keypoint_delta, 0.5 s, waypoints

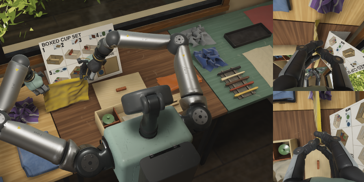R -184 1330 1141, -44 90 -4, -40 -15 91, 0, tips 0 -5 144, 23 -3 145, 0 11 150, -23 -3 145. L -381 1324 1050, 21 93 29, -47 -17 87, 0, tips 0 5 145, 23 4 145, 0 -9 149, -23 -1 142. Base. Camera 1554, 4 78 62, 100 -5 0

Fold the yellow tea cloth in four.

R509524473510503497509504497t500507497m500486495r500500500 L516525476498504491497503491t500492496i500500500m500511496r500500500 B500500500
